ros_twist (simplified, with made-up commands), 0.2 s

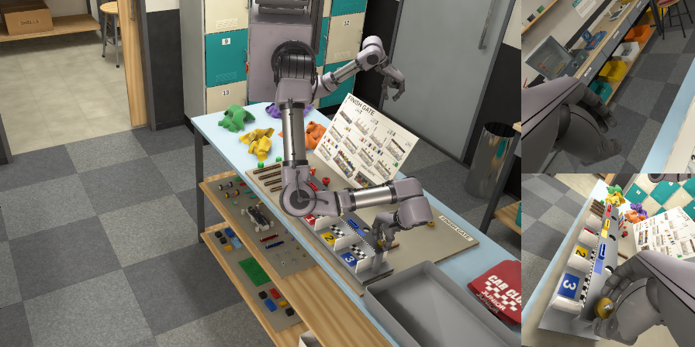R 340 -357 164, 0 -1 -100, -25 97 0, 33, tips 15 23 124, 23 71 125, 5 71 126, -11 40 66, -27 38 59. L 479 329 324, 0 0 -100, -100 0 0, 17, tips 15 -31 124, 22 -62 126, 5 -63 125, -11 -40 66, -27 -38 59. Base. Camera -69 -1525 1203, 2 82 -57, 100 1 4

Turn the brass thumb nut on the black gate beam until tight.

right_twist: {linear: {x: -0.003, y: 0.000, z: -0.003}, angular: {x: 0.01, y: 0.02, z: 0.00}}
right_gripper: {position: 0.033}
right_thumb: {thumb_x: 0.000, thumb_y: 0.000, thumb_z: 0.000}
right_index: {index_x: 0.000, index_y: 0.000, index_z: 0.000}
right_middle: {middle_x: 0.000, middle_y: 0.000, middle_z: 0.000}
right_ring: {ring_x: 0.000, ring_y: 0.000, ring_z: 0.000}
right_little: {little_x: 0.000, little_y: 0.000, little_z: 0.000}
left_twist: {linear: {x: 0.000, y: 0.000, z: 0.000}, angular: {x: 0.00, y: 0.00, z: 0.00}}
left_gripper: {position: 0.017}
left_thumb: {thumb_x: 0.000, thumb_y: 0.000, thumb_z: 0.000}
left_index: {index_x: 0.000, index_y: 0.000, index_z: 0.000}
left_middle: {middle_x: 0.000, middle_y: 0.000, middle_z: 0.000}
left_ring: {ring_x: 0.000, ring_y: 0.000, ring_z: 0.000}
left_little: {little_x: 0.000, little_y: 0.000, little_z: 0.000}
cmd_vel: {linear: {x: 0.000, y: 0.000}, angular: {z: 0.00}}
